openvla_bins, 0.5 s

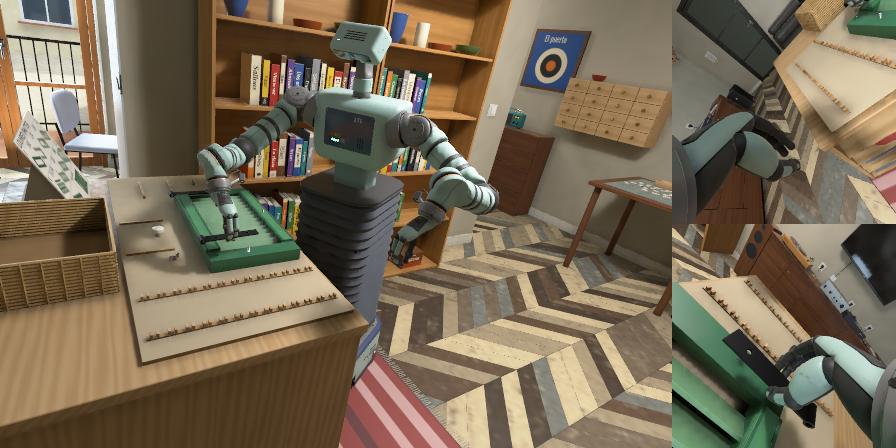R -288 29 1073, -13 90 41, 50 42 -76, 21, tips 13 22 104, 20 55 105, 6 55 105. L 156 86 942, -13 90 41, 76 -18 63, 12, tips 12 -27 104, 20 -51 105, 6 -52 105. Base. Camera 600, 13 -90 -40

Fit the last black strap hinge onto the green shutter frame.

130 143 130 128 128 128 20 128 128 128 128 128 128 128 128 128 128 128 128 128 128 128 37 128 128 128 128 128 128 128 128 128 128 128 128
